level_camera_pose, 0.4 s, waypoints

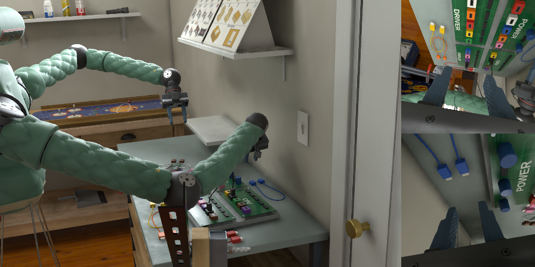R 171 624 1755, -6 84 54, -96 9 -26, 31. L -118 472 1852, 14 75 -65, 98 0 20, 47. Base. Camera 745, -1 28 96, 100 5 0
R543656689494584554404509474031 L470618713514575435598500520047 B500500500

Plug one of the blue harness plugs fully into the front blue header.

R545672692491581558401501484031 L464617721514571431598500520050
